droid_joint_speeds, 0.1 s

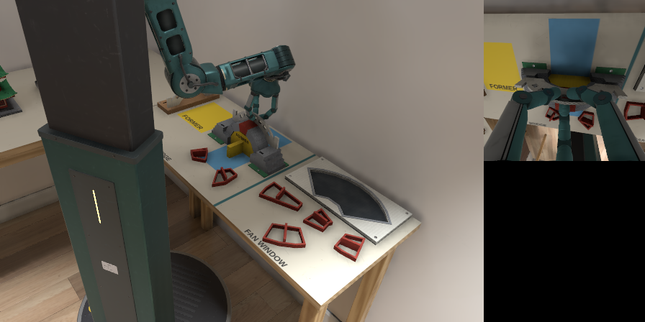R joints 48 9 92 46 -96 109, 379 -190 121, 2 15 -99, -84 -53 -9, 14, tips 0 -16 151, 12 7 150, -14 8 151. Torso joints 783. Base. Camera -688 -501 759, 76 25 -60, 35 -93 6

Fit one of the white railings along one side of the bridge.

[-0.18, 0.03, 0.35, 0.00, -0.28, 0.15, 0.77, 0.000, 0.013, 0.003, 0.000, 0.000, 0.000, 0.000, 0.000, 0.000, 0.000, 0.000, 0.000, 0.00]
